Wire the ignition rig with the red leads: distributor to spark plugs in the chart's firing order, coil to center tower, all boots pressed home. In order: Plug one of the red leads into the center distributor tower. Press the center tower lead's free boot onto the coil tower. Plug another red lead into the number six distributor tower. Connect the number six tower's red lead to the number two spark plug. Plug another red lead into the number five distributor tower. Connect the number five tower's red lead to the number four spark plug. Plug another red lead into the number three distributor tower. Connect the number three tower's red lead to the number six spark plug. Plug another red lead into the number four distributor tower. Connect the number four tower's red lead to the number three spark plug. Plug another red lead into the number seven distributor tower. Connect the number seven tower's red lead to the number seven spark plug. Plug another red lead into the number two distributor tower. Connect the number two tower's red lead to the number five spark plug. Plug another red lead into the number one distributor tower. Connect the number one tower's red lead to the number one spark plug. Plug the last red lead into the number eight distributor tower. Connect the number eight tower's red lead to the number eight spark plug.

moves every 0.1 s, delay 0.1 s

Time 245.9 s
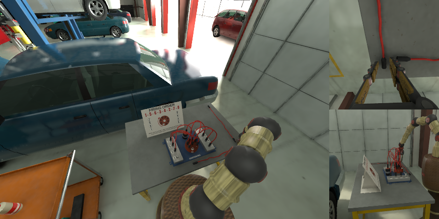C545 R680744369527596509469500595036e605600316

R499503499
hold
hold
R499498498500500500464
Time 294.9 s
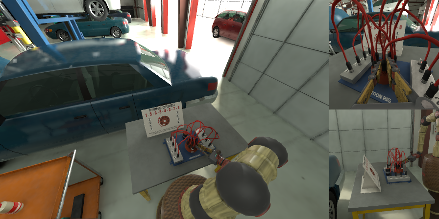C545 R571719355438528574577499564017e592599292

R498509500e506507504
R498509500e503507504
Re501505502
R498506501
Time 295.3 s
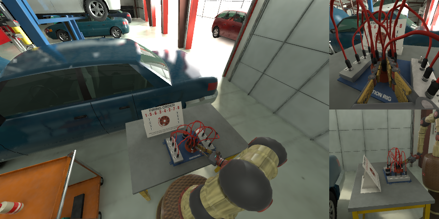C545 R570722355438526574577499564017e595601293

hold
hold
R499501500
R500498498
R500497498
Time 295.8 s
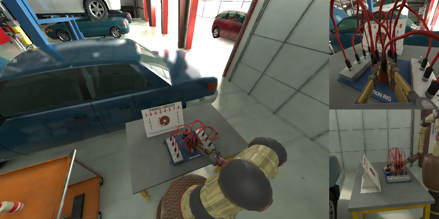C545 R571722355438527574577499564017e595601293

hold
hold
R500498498
R500499498500500500510
R500499498500500500509
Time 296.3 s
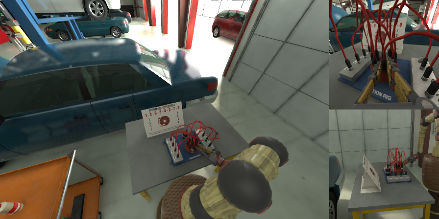C545 R570722354439528574577500564017e594600291

hold
hold
hold
R499499499
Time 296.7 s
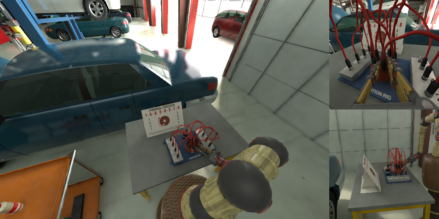C545 R571722354439528574577500564026e594600292

hold
R501498497
R503496494
R507494490
R512493487499500499500
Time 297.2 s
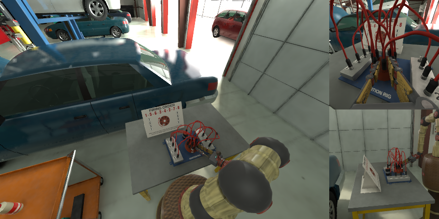C545 R571721352439529574577500564026e594600291

R520492484496500496500
R527492483492500492500
R535492485486499487500
R541493490481498483516
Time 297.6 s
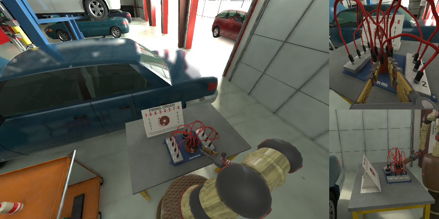C545 R580719347441538571577499564026e595594285

R548493497479496478500
R551494504478494476500
R551494513480490476500
R549494520482486476500
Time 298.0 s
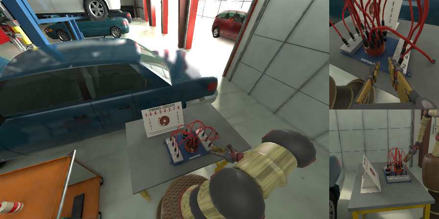C545 R599717346454571552573497569032e589577285

R545494526486481478500
R540493530490477479500
R533494532493474481500
R529494533496472482500
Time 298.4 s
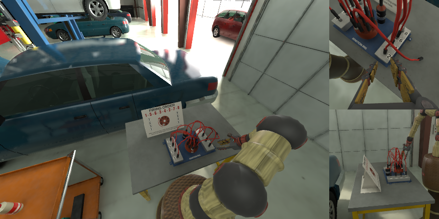C545 R616716356466590527549493587042e587572295

R527494532498471483500
R527494532500471484500
R526495532501471484500
R524496534503471485500
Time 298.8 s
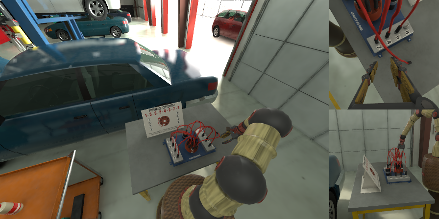C545 R628714369480597513510489599042e587574305

R520498536504471488500
R517499539504470491500
R512502542503468494500
R508504545503467497500
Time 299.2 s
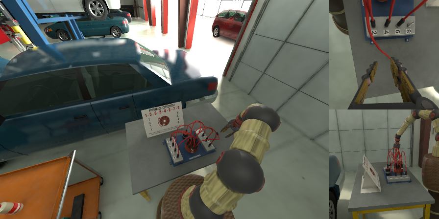C545 R636714384490599511467486593042e588579313

R504507544503466499500
R502508541502466500500
R500510536502466500500
R498511531502467499500
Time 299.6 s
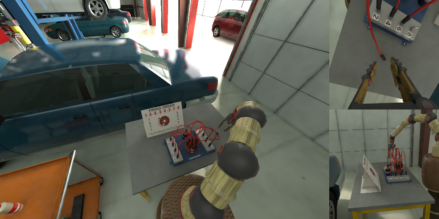C545 R638718401486599507428485567042e591592324

R496513527502467499500
R495512524502468499500
R496512520501471500500
R497509517501476500500
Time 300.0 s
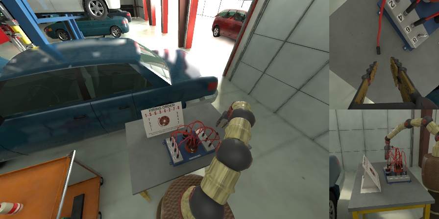C545 R637723412484599502405484528042e593604334

R498506512501483500500
R498503506501489499500
R498500501
R498498499501499500500
